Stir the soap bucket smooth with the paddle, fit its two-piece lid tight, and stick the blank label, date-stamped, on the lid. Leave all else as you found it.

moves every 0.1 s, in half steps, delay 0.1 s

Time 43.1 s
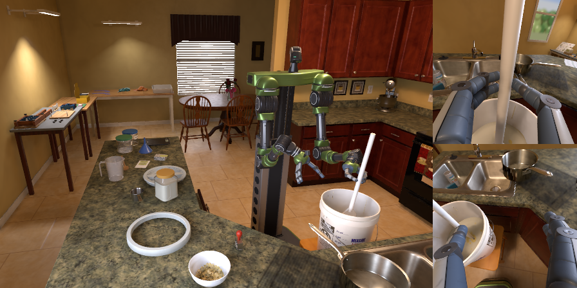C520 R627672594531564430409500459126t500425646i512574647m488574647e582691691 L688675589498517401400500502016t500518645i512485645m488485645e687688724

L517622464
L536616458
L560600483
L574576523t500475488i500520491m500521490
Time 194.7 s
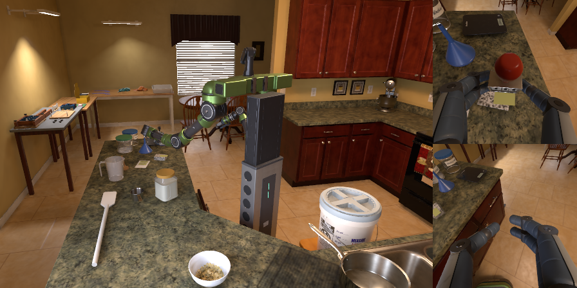C520 R508672821450564558576500565016t500483645i512516647m488516646e578691739 L394699797502567574600500498044t500531645i512470646m488470646e444660701

hold
hold
hold
hold
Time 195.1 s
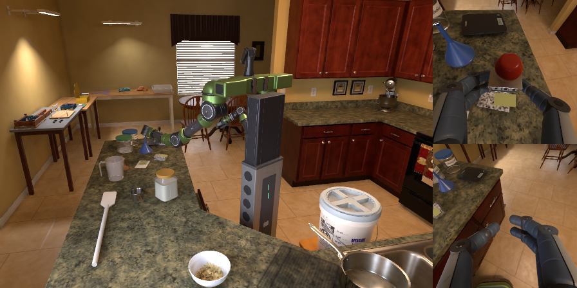C520 R508672821450564558576500565016t500483645i512516647m488516646e578691739 L394700798502567574600500498044t500531645i512470646m488470646e443658702

hold
L504518489500502500500
L507542482
L509570474500504500500
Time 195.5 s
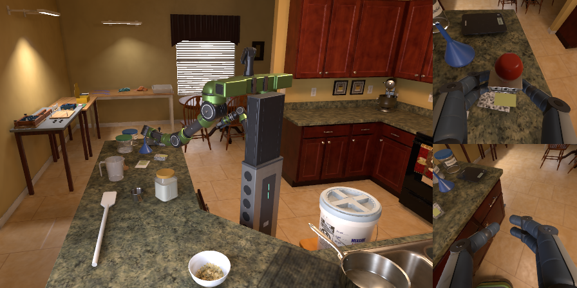C520 R508672821450564558576500565016t500483645i512516647m488516646e578691739 L394701797502567574600500497044t500531645i512470646m488470646e443658702

L510582469
L509580474
L507568482
L504554491
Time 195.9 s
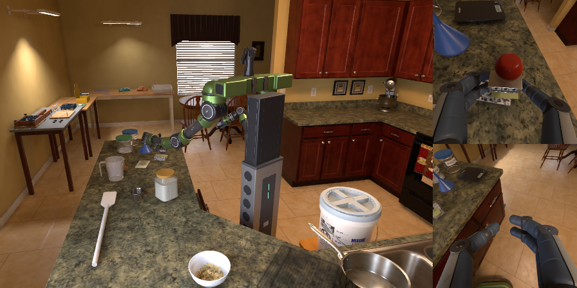C520 R508672821450564558576500565016t500483645i512516647m488516646e578691739 L395714793503567574600500496044t500531645i512470646m488470646e443659700

L503542495
L503532495
L504524497
L503518495
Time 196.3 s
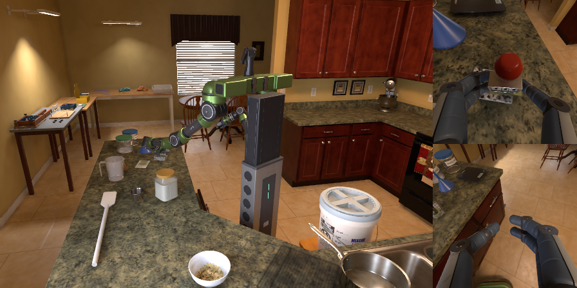C520 R508672821450564558576500565016t500483645i512516647m488516646e578691739 L395720793503566575600500496044t500531645i512470646m488470646e441657701

hold
hold
hold
Lt500470488
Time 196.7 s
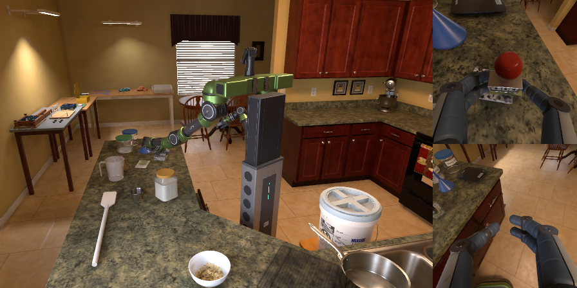C520 R508672821450564558576500565016t500483645i512516647m488516646e578691739 L395720793503566575600500496044t500531645i512470646m488470646e440655702

hold
R489504496504496499500 L505508497
R472512492511486496500 L505492495
R447524482523474491500 L505470495
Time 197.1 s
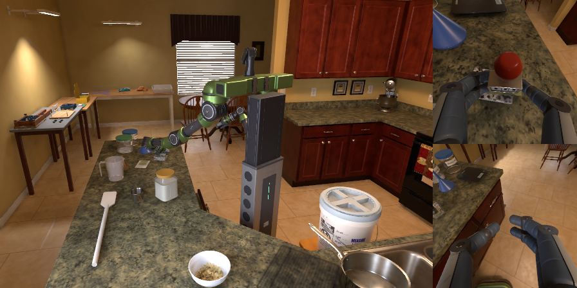C520 R508672821450564559575499566016t500483645i512516647m488516646e578691739 L395720793503566575600501496043t500530644i512470646m488470646e440656702

R425534473532460487500 L502444491
R407544464542450485500 L496420478500498500500
R391552459550440484500 L488412451500496500500
R380558455556434482500 L484416426502490500500
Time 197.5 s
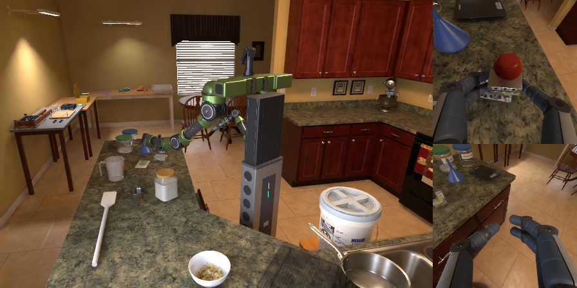C520 R495678818442557558559482578016t500483645i512516647m488516646e577691738 L394712791503567574600500496043t500530644i512470646m488470646e443661699

R372562455557432480500 L486420405502484502500
R368562456557430480500 L497426396502476502500
R368562456557430480500 L511424396502470500500
R370562456557430480500 L530424398502464500500
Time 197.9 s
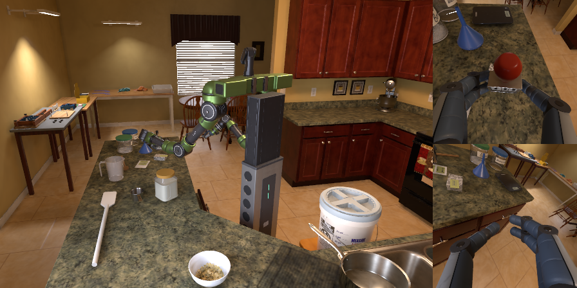C520 R474688811427547550525451583016t500483645i512516647m488516646e573690740 L392700777495567574600501506043t500530644i512470646m488470646e449670689

R371562458559430480500 L547420404502458500500
R371560458559430480500 L565422411502454502500
R371560458559430480500 L577422419504452501500
R371558458557430478500 L585426427504452501500
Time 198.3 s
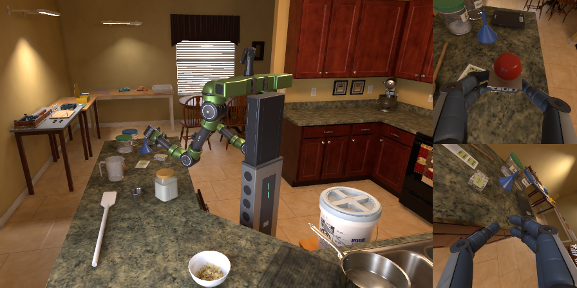C520 R452698804416543534488425566016t500483645i512516647m488516646e563688745 L398688762478566572596501529043t500530644i512470646m488470646e462681678

R371560458557432478500 L591430436504454501500
R375556459555434478500 L589438447504456501500
R386552462551440481500 L581446457502462502500
R404542469544448485500 L568456465502468500500
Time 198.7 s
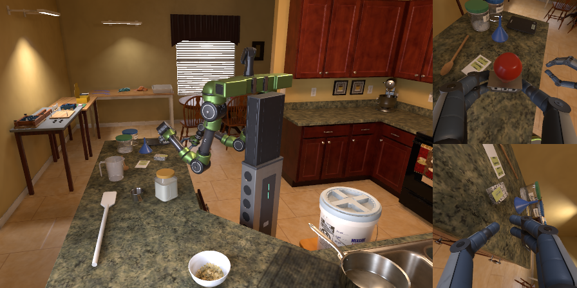C520 R431707797412545515460413530016t500483645i512516647m488516646e549682750 L411677751460565565585501552043t500530644i512470646m488470646e478688669

R425532475534460489500 L554466472502476500500
R452520484523472491500 L539478482502484500500
R473510489 L524486489
R489504496 L513492495500496500500
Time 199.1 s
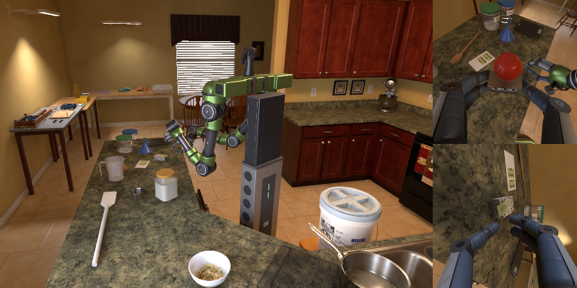C520 R419713793413549504451413504016t500483645i512516647m488516646e537676752 L419672747452564559578500563043t500530644i512470646m488470646e487691665

R498500498502498500500
hold
R502498500
hold
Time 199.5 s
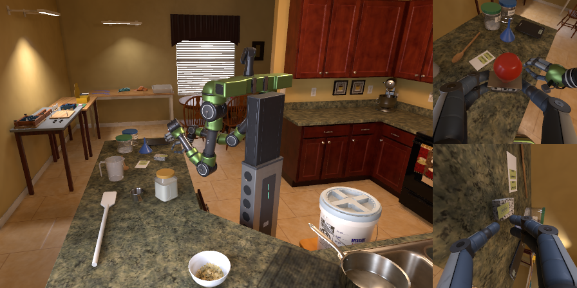C520 R418713793413550503450413502016t500483645i512516647m488516646e535675752 L420672747451565559577500564043t500530644i512470646m488470646e488691664

hold
hold
L504498499
hold
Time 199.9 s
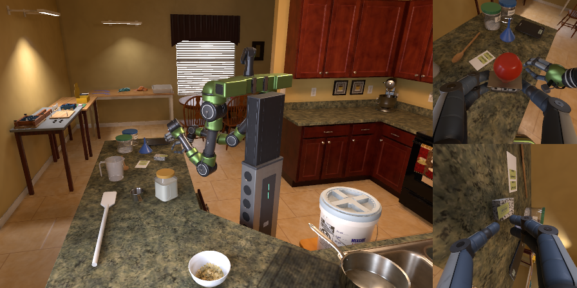C520 R418713793413550503450413502016t500483645i512516647m488516646e535675752 L420672747451565559577500564043t500530644i512470646m488470646e488691664

L506498501
hold
hold
hold
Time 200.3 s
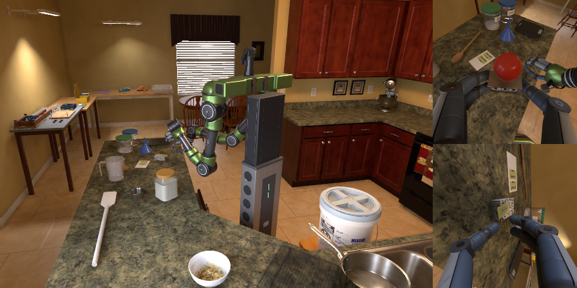C520 R418713793413550503450413502016t500483645i512516647m488516646e535675752 L420672747451565559577500564043t500530644i512470646m488470646e489691664

hold
R489518498
R473540499
R457560499
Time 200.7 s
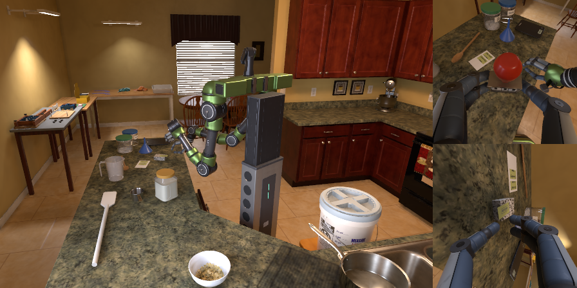C520 R417716793413550503450413502016t500483645i512516647m488516646e534674753 L421672747451565559577500564043t500530644i512470646m488470646e489691664

R449566500
R449554498
R455534499
R461516500
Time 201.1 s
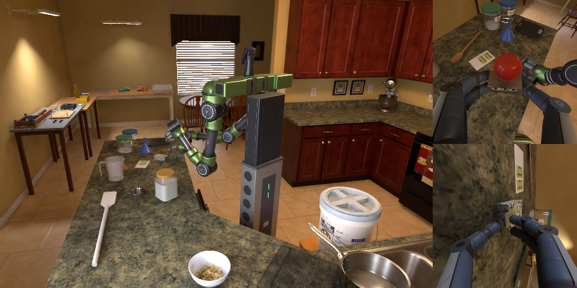C520 R409725793413550503450413502016t500483645i512516647m488516646e527668755 L420672747451565559577500564043t500530644i512470646m488470646e489691664

R469506500
R482500500
R492498500
L502498500
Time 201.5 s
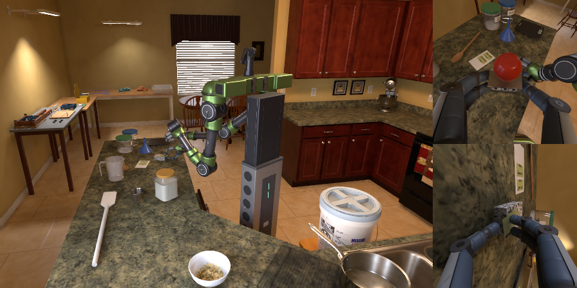C520 R404726793413550503450413502016t500483645i512516647m488516646e520661757 L420672747451565559577500564043t500530644i512470646m488470646e489691664

hold
hold
R504498499500498500500
hold
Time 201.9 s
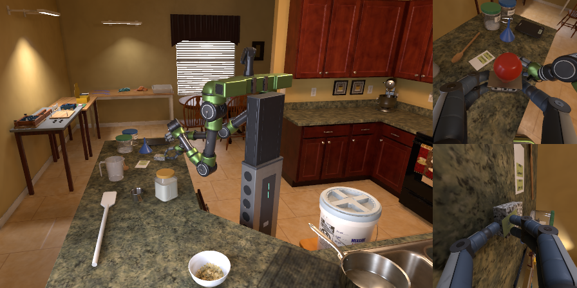C520 R403726793413550503450413502016t500483645i512516647m488516646e519660757 L420672747451565559577500564043t500530644i512470646m488470646e489691664

hold
R504496499500500500500
hold
hold
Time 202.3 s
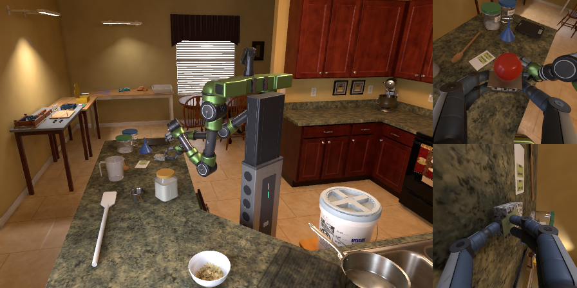C520 R403726793413550503450413502016t500483645i512516647m488516646e519660757 L420672747451565559577500564043t500530644i512470646m488470646e489691664

hold
Rt500505500i500495500m500495500
hold
Rt500505500i500495500m500495500
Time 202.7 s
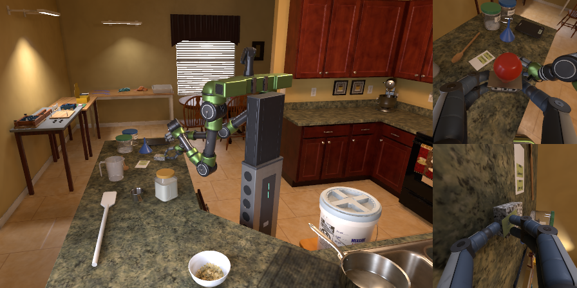C520 R403726793413550503450413502012t500485645i512514647m488514647e519660757 L420672747451565559577500564043t500530644i512470646m488470646e489691664

Rt500505500i500495500m500495500
Rt500505500i500495500m500495500
Rt500505500i500495500m500495500
Rt500505500i500497500m500499500
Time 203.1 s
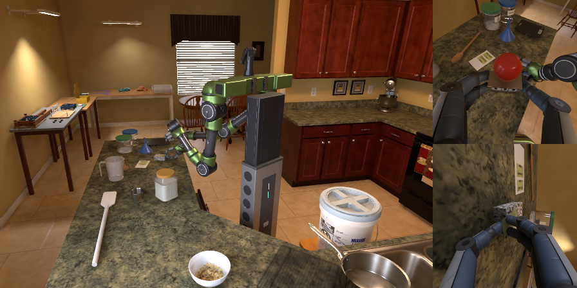C520 R403726793413550503450413502001t500490646i512509647m488509647e519660757 L420672747451565559577500564043t500530644i512470646m488470646e489691664

Rt500509495i500492496m500492496
Rt500519488i500483491m500484491
Rt500525483i500477487m500477487
Rt500522485
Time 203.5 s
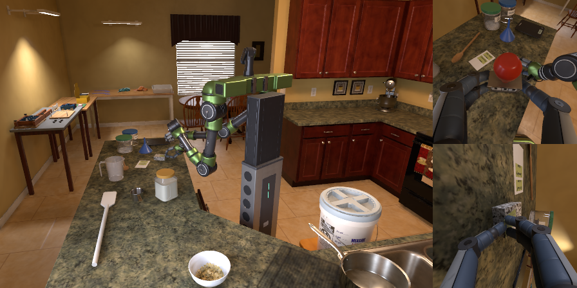C520 R403725793413550503450413502000t500495643i512508646m488508646e519660757 L420672747451565559577500564043t500530644i512470646m488470646e489691664

Rt500521487i500477488
R508494498
R508474498
R510452500
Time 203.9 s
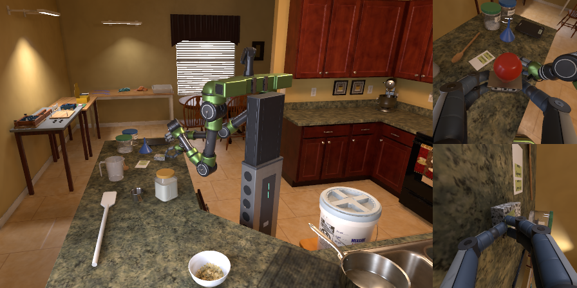C520 R403725793413550503450413502000t500496643i512507646m488507646e519660757 L420672747451565559577500564043t500530644i512470646m488470646e489691664

R513428503
R537424511500502500500
R572428524500506502500
R608436537503510504500
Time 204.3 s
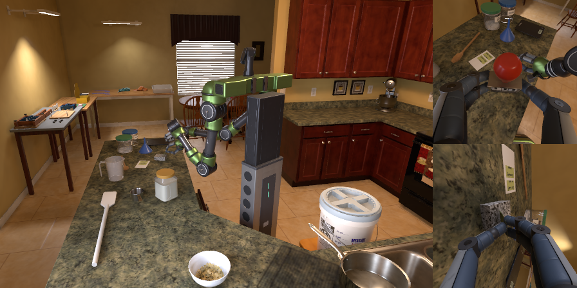C520 R406715794414550503450414502000t500496643i512507646m488507646e523664756 L420672747451565559577500564043t500530644i512470646m488470646e489691664

R633442548503514505500
R646444553504518507500
R652446554504522509500
R652448554504526509500
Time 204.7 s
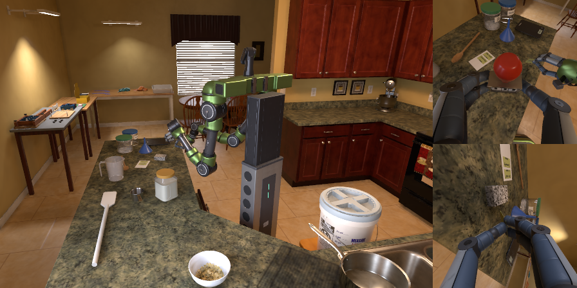C520 R429705803413547513453412505000t500496643i512507646m488507646e542679753 L420672747451565559577500564043t500530644i512470646m488470646e489691664

R652446552504530511500
R650446553504534511500
R649444551507538513500
R648442551507542515500
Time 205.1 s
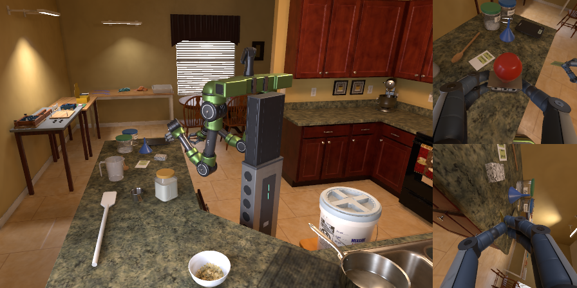C520 R450697811413543526458410510000t500496643i512507646m488507646e554685749 L420672747451565559577500564043t500530644i512470646m488470646e488691664

R648442551507544515500t500520488i500478487m500478488
R648440551508548517500
R646440551508550517500
R638442547508550517500
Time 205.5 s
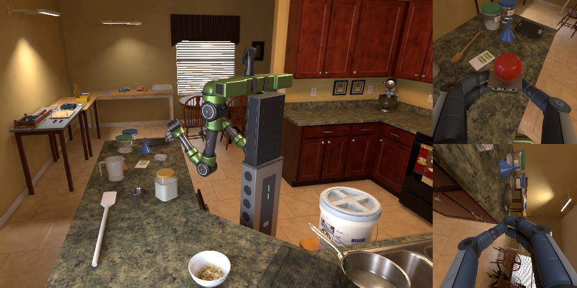C520 R473688819419534548469406515000t500496643i512506646m488507646e568689742 L420672747451565559577500564043t500530644i512470646m488470646e488691664

R627446543510548516500
R608454537509542514500
R584462530507536513500
R557474519504524509500
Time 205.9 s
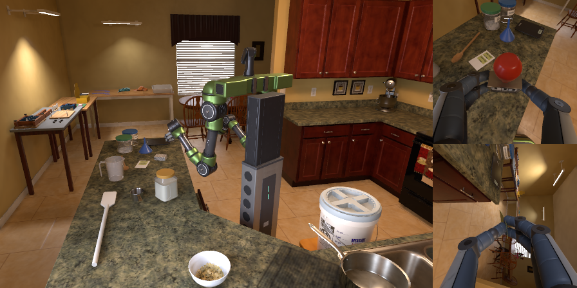C520 R493680827432525569481403517000t500496643i512506646m488507646e577691736 L421672747451565559577500564043t500530644i512470646m488470646e488691664

R533484511
R515492505502506502500
R506496501t500519489m500477488
hold
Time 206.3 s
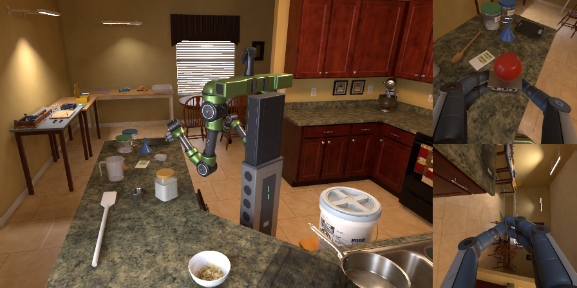C520 R499677829437522574485403517000t500496643i512506646m488507646e579691733 L420672747451565559577500564043t500530644i512470646m488470646e488691664

hold
hold
B501498506
B502494516
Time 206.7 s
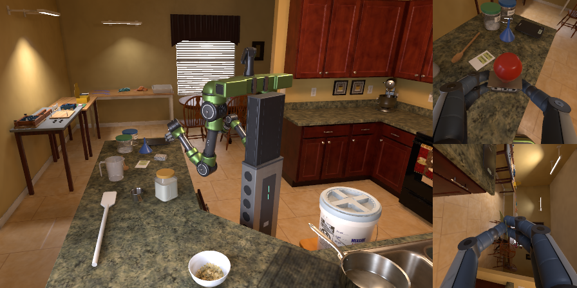C520 R499677829437522574485403517000t500496643i512506646m488506646e579691733 L420672747451565559577500564043t500530644i512470646m488470646e488691664

B503489529
B505485540
B507481550
B508478559
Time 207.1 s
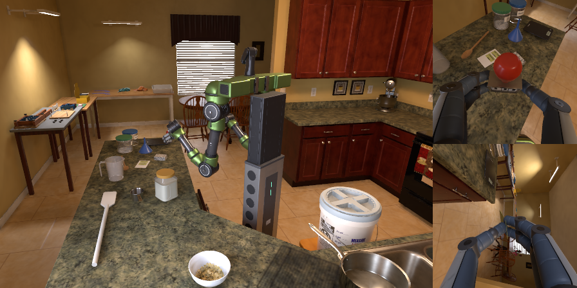C520 R487677827430522568484403515000t500496643i512506646m488506646e577691739 L417672738446565554570500571043t500530644i512470646m488470646e492691663

B509475566
B510474573
B511472577
B512471580
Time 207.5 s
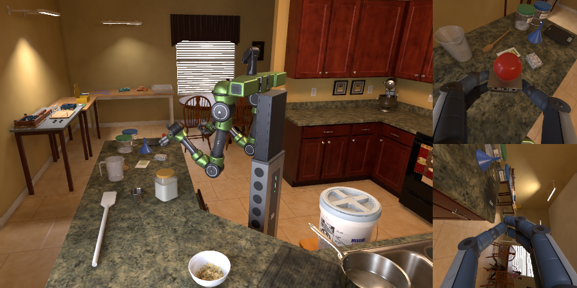C520 R464677821418522553481403512000t500496643i512506646m488506646e570691751 L413672720436565542555500584043t500530644i512470646m488470646e500691661

B512470581
B511471580
B511472576
Rt500518490i500477487m500477487 B510474571
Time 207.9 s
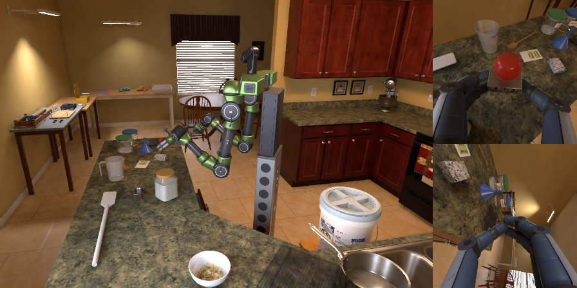C520 R438677809408522532479403507000t500496643i512506646m488506646e557691765 L412672698428565526534500594043t500530644i512470646m488470646e511691661

B509476565
B508479557
B507483548
B505487538
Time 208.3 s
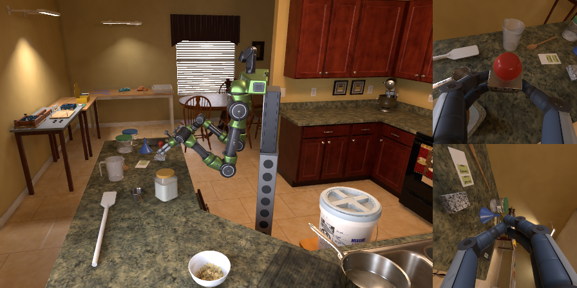C520 R419677793403522514478403503000t500495643i512506646m488506646e543691775 L416672680424565511515500599043t500530644i512470646m488470646e522691663

B503491526
B501495514
B499498507
B496501510
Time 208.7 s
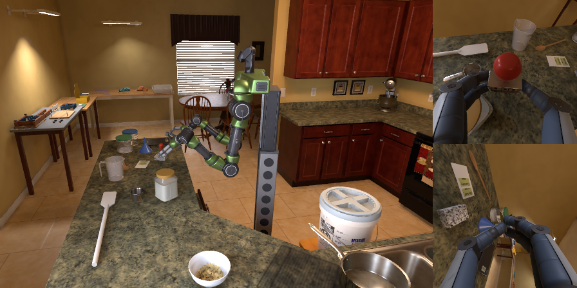C520 R415677788403522509478403502000t500495643i512506646m488506646e540691777 L417672675424565507510500600043t500530644i512470646m488470646e524691664

B491503521
B486504533
L505498497500500502500 B482504545
B479505554
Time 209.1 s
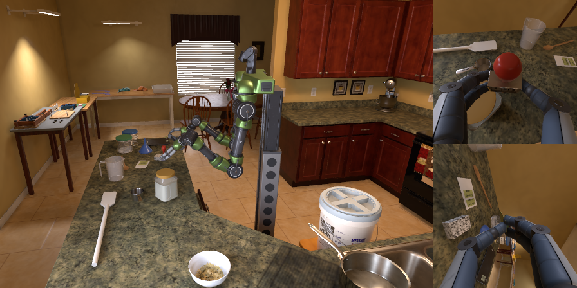C520 R414677776403522502478403500000t500495643i512506646m488506646e540691774 L425672663424565502502500600043t500530644i512470646m488470646e531691661

L506498499 B475506563
B472506569
B470506575
B469507578
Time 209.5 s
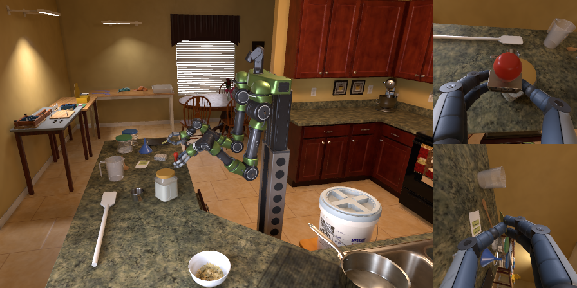C520 R417677744404522483478403496000t500495643i512506646m488506646e540691766 L449672635424564487483500599043t500530644i512470646m488470646e552691653

B468507581
B468507581
Rt500518491i500477486m500477486 B469506579
B470506575
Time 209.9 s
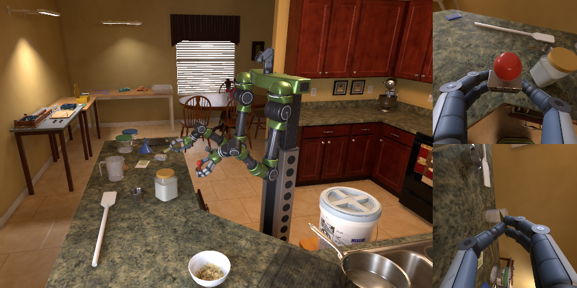C520 R429677706411522461480403491000t500495643i512506646m488506646e543691757 L485672608429564470461500592043t500530644i512470646m488470646e581691649

B472506570
B475506563
B479505555
B482505545
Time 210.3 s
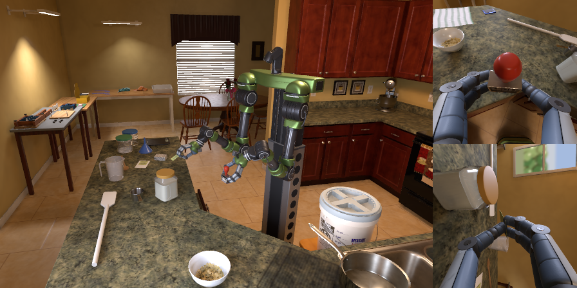C520 R446677677420522444482403487000t500495643i512506646m488506646e547691749 L520672592437564457443500582043t500530644i512470646m488470646e606691652

B486504535
B491502523
B496501512
Lt500471490
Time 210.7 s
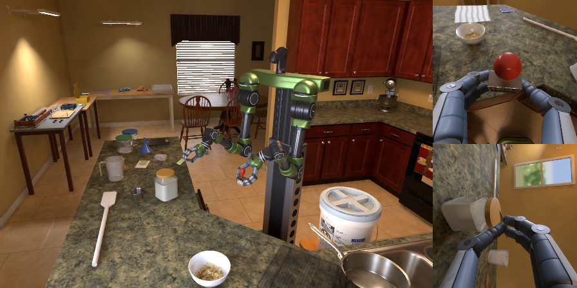C520 R455677665425522437483402485000t500495643i512506646m488506646e550691745 L537672587441564451436500577043t500530644i512470646m488470646e619691655

hold
hold
hold
hold
